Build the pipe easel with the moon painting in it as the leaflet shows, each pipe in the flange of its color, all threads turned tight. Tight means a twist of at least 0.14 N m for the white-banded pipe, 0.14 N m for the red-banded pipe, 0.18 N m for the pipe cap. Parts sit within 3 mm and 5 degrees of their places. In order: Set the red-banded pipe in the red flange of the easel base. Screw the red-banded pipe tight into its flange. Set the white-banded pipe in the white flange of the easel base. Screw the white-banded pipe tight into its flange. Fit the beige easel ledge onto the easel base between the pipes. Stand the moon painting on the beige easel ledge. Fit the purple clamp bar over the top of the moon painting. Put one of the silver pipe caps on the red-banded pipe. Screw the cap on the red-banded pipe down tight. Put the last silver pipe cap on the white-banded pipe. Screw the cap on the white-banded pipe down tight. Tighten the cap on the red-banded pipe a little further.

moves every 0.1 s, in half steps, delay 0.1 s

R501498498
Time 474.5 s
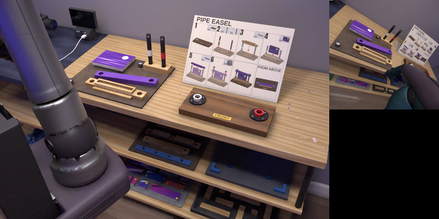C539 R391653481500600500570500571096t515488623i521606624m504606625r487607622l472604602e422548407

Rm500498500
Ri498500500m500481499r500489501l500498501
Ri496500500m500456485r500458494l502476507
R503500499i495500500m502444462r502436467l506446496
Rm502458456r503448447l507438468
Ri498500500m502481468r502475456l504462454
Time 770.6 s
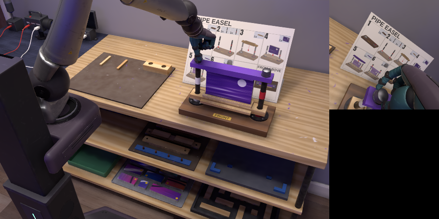C539 R526654515500600500559500580006t502532625i528560625m507545569r490542561l478541555e457556439

Rt514512496i493490495
Rt514513496i493489496
Rt513514496
Ri498487496
Rt504500500i498501500
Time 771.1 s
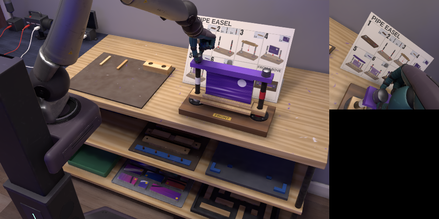C539 R527654515500600500559500580013t512527625i517565625m507545570r490542561l479541556e457556439

Rt502496499i498504500
Ri499505500
Rt496498500i504503500
Rt488501500i511499500
Rt483506500i516494500
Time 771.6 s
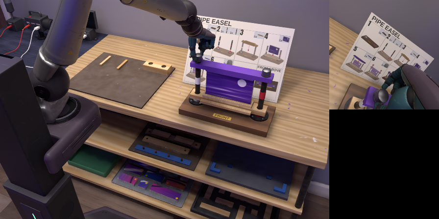C539 R526654515500600500559500580019t515523624i515570625m507545570r490542561l479541556e457556439

Rt484509500i514492500
Rt493510500i506491499
Rt504512500i497489498
Rt511514499i492486496
Rt513509499i493490497
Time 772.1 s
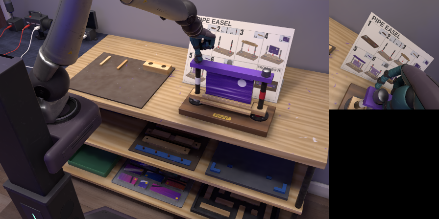C539 R526654515500600500559500580004t498533625i531559625m507545570r490542561l479541556e457556439

hold
Rt513508499
Rt513509498i494491496
Rt514510497i493491495
Rt514511496i492490495
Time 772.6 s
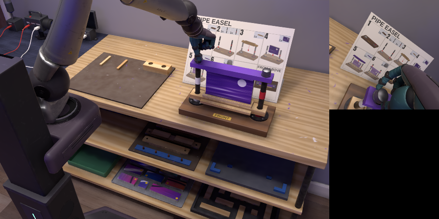C539 R527654515500600500559500580006t502531625i528560625m507545570r490542561l479541556e457556439

Rt514512496i493489496
Rt513514496i494488496
Rt512515496
Rt505500500i496501500
Rt503498499i498504500
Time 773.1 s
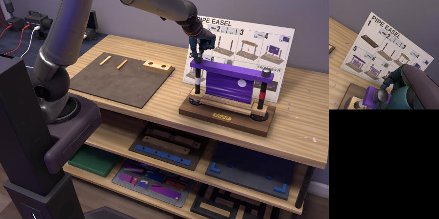C539 R527654515500600500559500580013t514527625i516565625m507545570r490542561l479541556e457556439

Rt502496499i499505500
Rt498497500i501504500
Rt491500500i508501500
Rt484504500i514496500
Rt483509500i516492500
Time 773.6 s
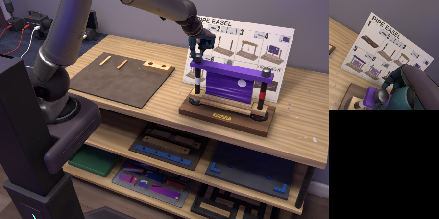C539 R526654515500600500559500580020t513523624i517570625m507545570r490542561l479541556e457556439

Rt490509500i510491500
Rt500511500i501490499
Rt509513499i494487497
Rt511514498i492486495
R498500499t513509499i494490496
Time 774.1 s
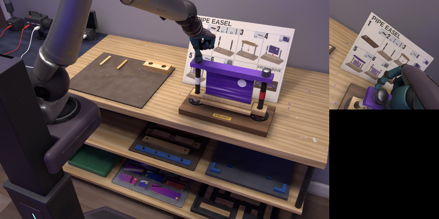C539 R526654515500600500559500580003t499533625i531559625m507545570r490542561l479541556e457556439

Ri493491496
Rt513508498i493491496
Rt513509498i492491496
Rt514511497i493490496
Rt514512496i493490495
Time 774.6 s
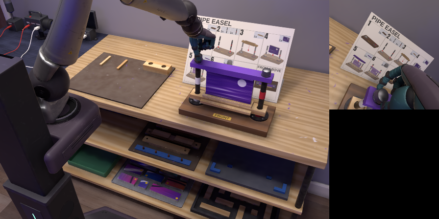C539 R526654515500600500559500580008t503530625i526562625m507545570r490542561l479541556e457556439

Rt514514496i494488496
hold
Rt510516495i498487496
Rt503499499i498502500
Rt502496499i499505500
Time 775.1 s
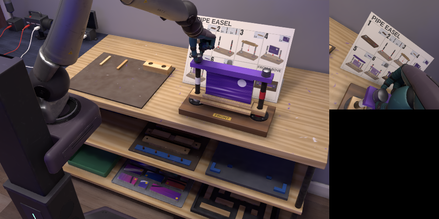C539 R527654515500600500559500580013t515527625i515565625m507545570r490542561l479541556e457556439

Rt500496500
Rt494498500i505503500
Rt486502500i512498500
Rt482507500i516493500
Rt487510500i513491500
